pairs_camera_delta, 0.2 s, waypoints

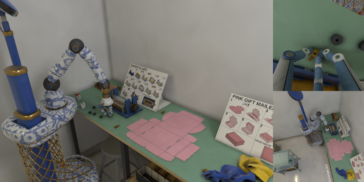R -212 176 1763, 5 90 43, -55 -33 77, 9, tips 0 -23 146, 6 3 146, -6 3 147. Base. Camera 915, -6 -90 -43

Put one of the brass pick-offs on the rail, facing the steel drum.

position x=+0 y=-4 z=+0 grip=-9 thumb thumb_x=+0 thumb_y=+6 thumb_z=-2 index index_x=-8 index_y=-4 index_z=-4 middle middle_x=+8 middle_y=-5 middle_z=-4 | base forward=+0 left=+0 turn_left=+0.0
